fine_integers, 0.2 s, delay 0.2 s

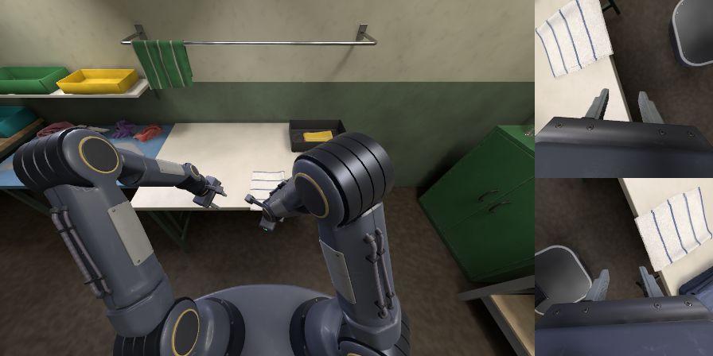R 415 -1 946, 35 12 -93, 89 -37 28, 49. L 496 198 947, 20 -31 -93, -88 37 -31, 49. Base. Head 0 49. Camera 51 2 1603, 66 0 -75, 0 -100 0
41484,-81,94575,24567,17058,5495,4898,49562,19792,94685,-16643,25982,-5840,4895,0,0,0,-11,8513

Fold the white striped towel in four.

43846,-6140,92482,22234,19652,7924,5198,47972,14770,92512,-17812,23341,-7645,5195,2,-5,5,12,8507
